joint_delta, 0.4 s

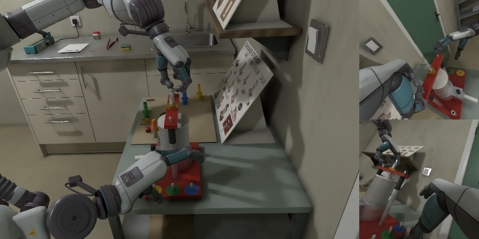R joints 85 67 -68 104 37 1 48, 823 -255 974, 54 51 -67, 63 28 72, 119, tips 21 -14 152, 30 130 154, 6 130 154. L joints 141 34 -109 95 93 -48 23, 816 17 1085, 1 0 -100, -77 64 0, 6, tips 24 -38 134, 27 -74 135, 9 -55 82. Torso joints 408. Base. Camera 875 -734 1419, -6 86 -51, 100 4 -6

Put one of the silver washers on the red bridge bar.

Rt500500500i500500500m500500500 L498501498504493502507494t500496498i501504498m500500500 B500500500
